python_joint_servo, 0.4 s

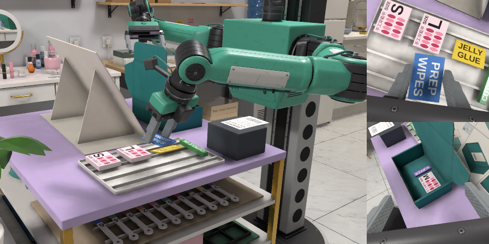R joints 101 78 -79 130 -61 55 -16, 461 -207 218, 29 73 -62, 93 -38 -1, 110. L joints 92 45 -85 72 -69 79 -54, 728 275 91, 10 -46 -88, -98 -18 -1, 47. Torso joints 522. Base. Camera 1220 1019 406, -58 -76 -30, -80 60 3
right.servo_j([1.769, 1.355, -1.382, 2.261, -1.058, 0.954, -0.280])
right.gripper.move(0.110)
left.servo_j([1.608, 0.787, -1.485, 1.255, -1.198, 1.374, -0.936])
left.gripper.move(0.047)
torso.move(0.522)
base.move(0.000, 0.000, 0.000)

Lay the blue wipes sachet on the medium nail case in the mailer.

right.servo_j([1.762, 1.357, -1.387, 2.264, -1.063, 0.948, -0.283])
left.servo_j([1.671, 0.986, -1.514, 1.794, -1.323, 1.226, -0.376])
left.gripper.move(0.037)
torso.move(0.526)
